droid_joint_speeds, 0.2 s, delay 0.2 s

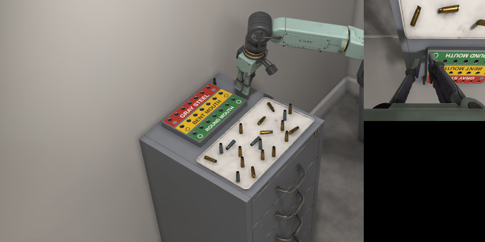R joints 62 92 -78 97 -94 91 -145, 787 -128 855, 23 -1 -97, 0 100 -1, 19. Torso joints 578. Base. Camera -59 950 1998, 54 -50 -68, -74 -66 -10

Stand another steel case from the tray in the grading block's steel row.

[0.50, -0.08, 0.16, 0.76, 0.11, 0.13, 0.25, 0.85, -0.011, 0.000, 0.000, 0.00]
